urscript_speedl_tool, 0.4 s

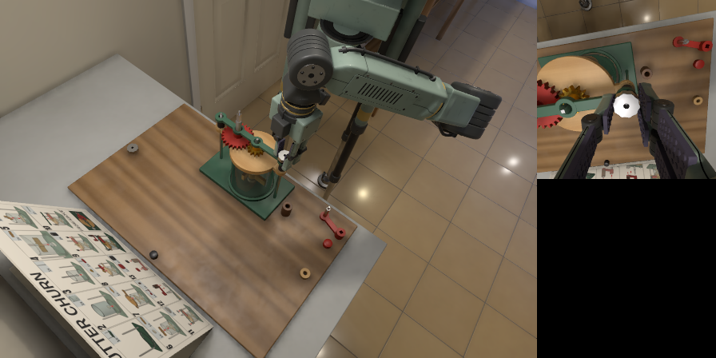R 102 596 451, 0 100 1, 67 0 -74, 27. Base. Camera 807, 9 84 54, 99 -11 0

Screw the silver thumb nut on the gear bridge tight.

speedl(in_tool([0.000, 0.000, 0.000, -0.01, 0.01, 2.16]), a=5)
rq_move(217)
set_base([0.000, 0.000, 0.000])
